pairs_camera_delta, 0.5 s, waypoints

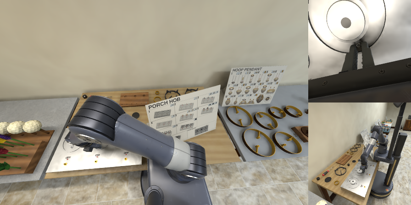R -358 284 657, 0 59 81, 100 3 -2, 12. Base. Camera 778, 0 -59 -81

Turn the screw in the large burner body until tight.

position x=+4 y=+0 z=+1 rotation rx=+0.1 ry=-19.1 rz=-26.2 | base forward=+0 left=+0 turn_left=+0.0
